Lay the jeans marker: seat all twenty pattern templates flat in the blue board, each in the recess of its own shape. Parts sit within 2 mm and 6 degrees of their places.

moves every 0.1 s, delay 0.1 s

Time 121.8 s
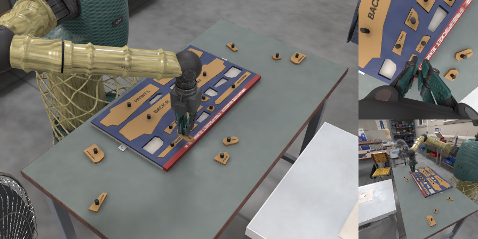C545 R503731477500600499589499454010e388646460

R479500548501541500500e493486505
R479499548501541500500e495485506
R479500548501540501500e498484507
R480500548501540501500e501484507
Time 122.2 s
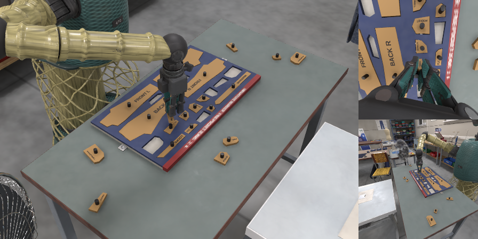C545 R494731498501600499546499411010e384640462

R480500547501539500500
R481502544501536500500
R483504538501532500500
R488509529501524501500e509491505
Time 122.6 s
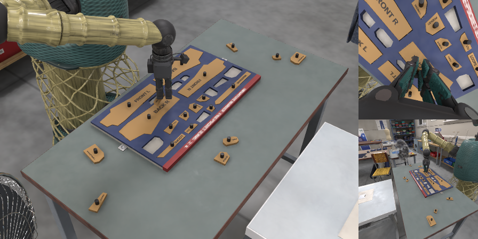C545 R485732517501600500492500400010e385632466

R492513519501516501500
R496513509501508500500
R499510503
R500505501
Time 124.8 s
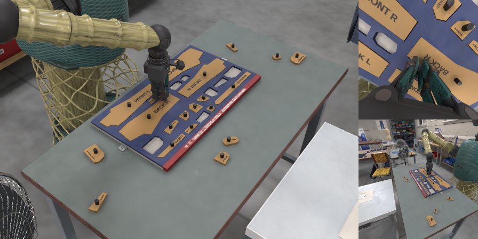C545 R482741524500600500472500404010e391630467

hold
hold
R500497500
R500493500
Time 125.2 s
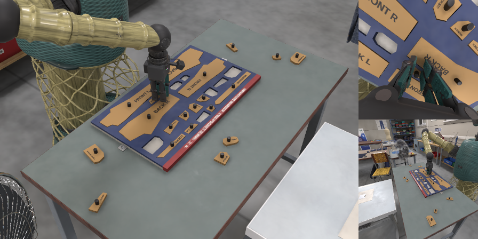C545 R482741524500600500472500404020e391630467

R500487500e494499500
R501482501e492498500
R498484497500500500512e489498501
R494492492500499501500
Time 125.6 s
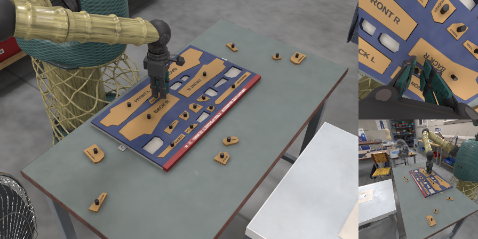C545 R482736524500600500472500404020e388629467

R488498483500498501500
R481500474500497500500
R474500466500496500500e451523489
R469499459500495500500e443531490
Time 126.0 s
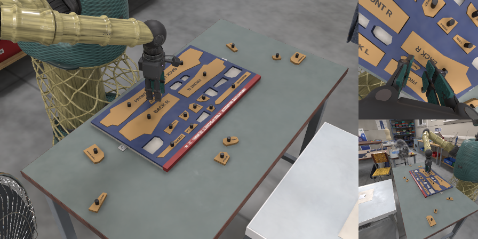C545 R477734517500600500474500403032e378632466

R467500454500495500500e439533493
R466500454499495500500e439537496
R466500454499495501500e442539499
R466500454499495501500e446542502
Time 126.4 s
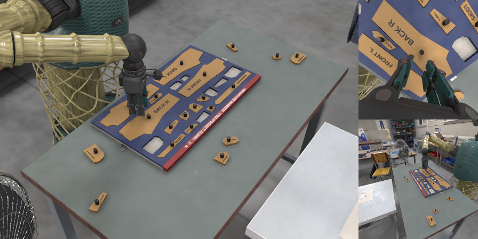C545 R463734498501600501482501402032e351647463

R466499453499495501500e449544505
R466499453499495501500e453547507
R468502457499495501500e461549507
R472506462499496501500
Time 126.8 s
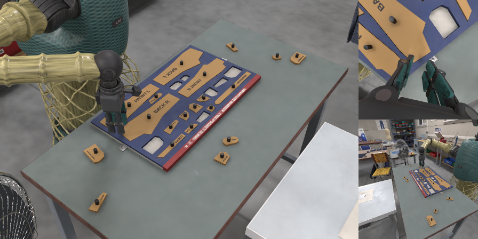C545 R448734478501600501489501401032e328668465

R478510471499497501500
R485513479498497501500
R492510488
R497505495
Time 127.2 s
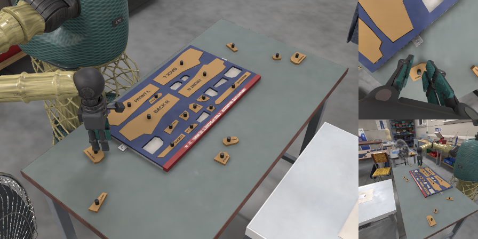C545 R438738465501600501495501400032e317684468

hold
hold
hold
R500504501
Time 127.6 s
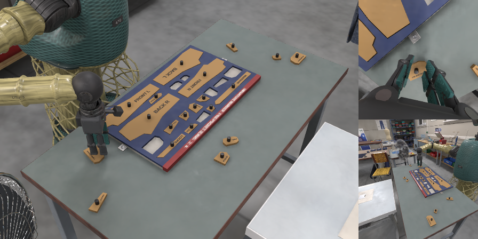C545 R437740463500600500495500400032e317685468

R500508501
R500509500
R500508500
R500505501
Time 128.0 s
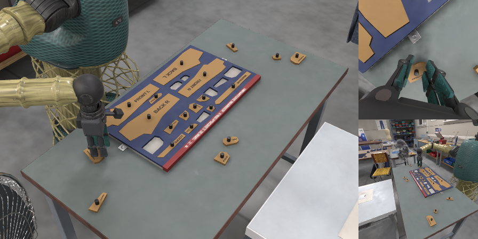C545 R437742463500600500495500400032e317686468

R500503501
hold
hold
R501500500500500500468
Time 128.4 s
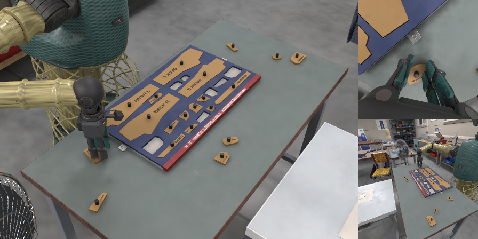C545 R437744463500600500495500400032e317686468

hold
hold
hold
R500499501
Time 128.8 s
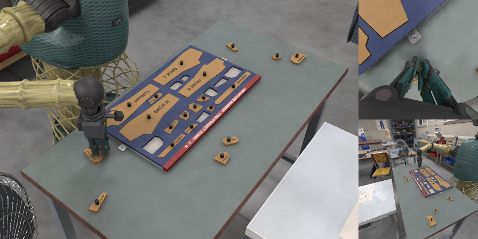C545 R437744463500600500495500400011e317686468

hold
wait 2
R500495501
R500490501
R500484500
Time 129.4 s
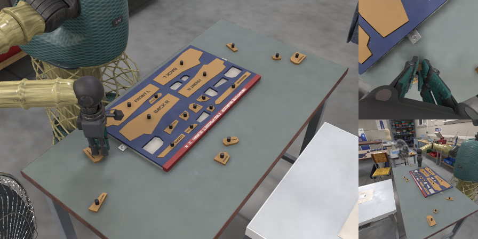C545 R437743463500600500495500400011e317686468

R501480501
R506480506500502501500
R513482511501505501500
R523486519500508500500
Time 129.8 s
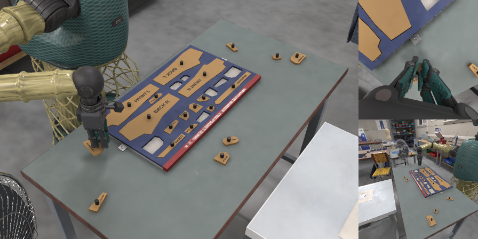C545 R438735465500600500493500400011e318683467

R531489526500510500500
R540493533500513500500
R545498538501515499500
R548500540501516499500e559449496
